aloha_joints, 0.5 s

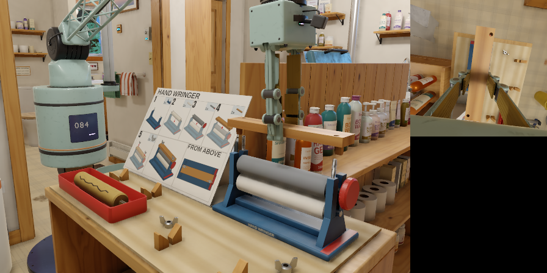R joints 0 66 40 0 70 0, 1130 3 228, 7 0 -100, 0 -100 0, 48. Torso joints 206. Camera 1519 -586 358, -71 67 -21, 68 73 0
[-0.002, 1.159, 0.697, 0.002, 1.219, 0.000, 0.27, 0.206]

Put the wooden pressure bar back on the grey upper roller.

[-0.002, 1.196, 0.732, 0.002, 1.145, 0.000, 0.20, 0.206]
